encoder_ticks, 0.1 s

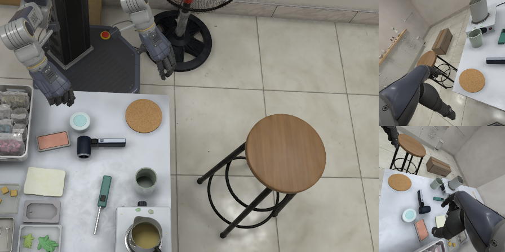R joints 92 9 -41 124 36 -101 -40, 335 -382 263, 2 -6 -100, 99 10 2, 40, tips 15 9 124, 16 83 125, 6 44 75, -10 40 66, -22 39 60. L joints -40 22 -13 93 -24 -91 48, 420 -81 209, 0 0 -100, -100 0 0, 96, tips 15 12 123, 21 -106 124, 4 -106 125, -13 -107 122, -28 -104 102. Torso joints 672. Camera 873 -707 1560, -15 38 -91, 72 68 16
3097,2156,1577,3457,2455,897,1589,40,15,9,124,16,83,125,6,44,75,-10,40,66,-22,39,60,1589,2302,1898,3110,1774,1007,2593,96,15,12,123,21,-106,124,4,-106,125,-13,-107,122,-28,-104,102,672

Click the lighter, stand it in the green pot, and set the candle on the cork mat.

3053,2186,1559,3356,2457,1002,1525,19,16,30,122,17,65,123,6,44,72,-10,40,64,-21,40,58,1588,2302,1898,3110,1774,1007,2593,96,15,12,123,21,-106,124,4,-106,125,-13,-107,122,-28,-104,102,672
